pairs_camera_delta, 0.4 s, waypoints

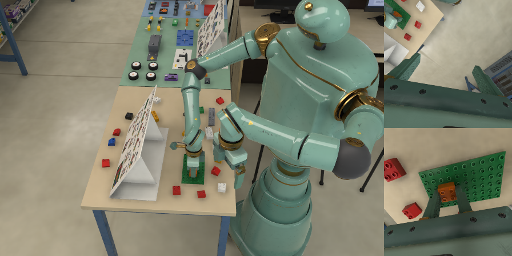R 6 182 1505, 0 71 70, 6 -70 71, 31. L 106 127 1067, -1 72 70, 45 62 -64, 110. Base. Camera 1213, 0 -71 -70

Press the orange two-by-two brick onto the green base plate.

R: position x=+1 y=+8 z=+7 rotation rx=+0.0 ry=+0.0 rz=+0.0 grip=-12 | L: position x=+0 y=+0 z=+0 | base forward=+0 left=+0 turn_left=+0.0
